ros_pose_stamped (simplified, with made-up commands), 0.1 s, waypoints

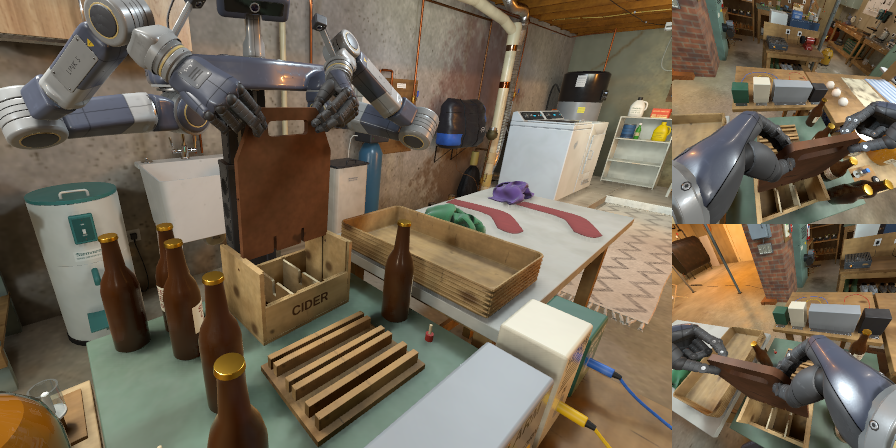R 453 -156 409, -22 67 -71, 97 19 -13, 7, tips 15 32 125, 24 54 126, 6 55 125, -10 43 56, -22 42 51. L 428 -22 409, 5 -71 -70, -97 -19 13, 7, tips 15 -34 125, 23 -55 125, 7 -56 125, -10 -43 56, -22 -42 51. Base. Camera 1034 -359 463, -78 51 -36, 53 85 3
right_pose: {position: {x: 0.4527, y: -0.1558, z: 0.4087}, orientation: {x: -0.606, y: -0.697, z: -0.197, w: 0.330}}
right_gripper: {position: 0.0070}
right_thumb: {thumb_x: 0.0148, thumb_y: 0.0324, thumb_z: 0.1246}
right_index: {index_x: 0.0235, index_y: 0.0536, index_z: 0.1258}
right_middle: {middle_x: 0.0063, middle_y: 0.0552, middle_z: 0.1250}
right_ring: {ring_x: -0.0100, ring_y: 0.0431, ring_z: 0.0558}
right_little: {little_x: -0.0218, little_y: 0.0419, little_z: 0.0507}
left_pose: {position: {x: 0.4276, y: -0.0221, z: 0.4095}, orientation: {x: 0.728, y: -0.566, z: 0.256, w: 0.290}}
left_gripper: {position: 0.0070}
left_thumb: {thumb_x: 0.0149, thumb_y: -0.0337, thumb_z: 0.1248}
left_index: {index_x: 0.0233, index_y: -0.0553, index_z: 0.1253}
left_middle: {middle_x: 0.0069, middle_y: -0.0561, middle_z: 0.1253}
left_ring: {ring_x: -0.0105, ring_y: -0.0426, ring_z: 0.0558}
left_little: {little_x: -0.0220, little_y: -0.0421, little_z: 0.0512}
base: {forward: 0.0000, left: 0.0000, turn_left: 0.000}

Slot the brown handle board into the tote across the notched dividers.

right_pose: {position: {x: 0.4427, y: -0.1566, z: 0.3981}, orientation: {x: -0.604, y: -0.698, z: -0.198, w: 0.329}}
right_gripper: {position: 0.0000}
right_thumb: {thumb_x: 0.0197, thumb_y: 0.0525, thumb_z: 0.1176}
right_index: {index_x: 0.0205, index_y: 0.0405, index_z: 0.1204}
right_middle: {middle_x: 0.0060, middle_y: 0.0496, middle_z: 0.1223}
right_ring: {ring_x: -0.0102, ring_y: 0.0433, ring_z: 0.0557}
right_little: {little_x: -0.0215, little_y: 0.0419, little_z: 0.0507}
left_pose: {position: {x: 0.4174, y: -0.0243, z: 0.3990}, orientation: {x: 0.728, y: -0.567, z: 0.258, w: 0.287}}
left_gripper: {position: 0.0000}
left_thumb: {thumb_x: 0.0193, thumb_y: -0.0533, thumb_z: 0.1179}
left_index: {index_x: 0.0218, index_y: -0.0482, index_z: 0.1225}
left_middle: {middle_x: 0.0056, middle_y: -0.0448, middle_z: 0.1199}
left_ring: {ring_x: -0.0107, ring_y: -0.0429, ring_z: 0.0554}
left_little: {little_x: -0.0213, little_y: -0.0414, little_z: 0.0520}
base: {forward: -0.0005, left: 0.0002, turn_left: 0.000}
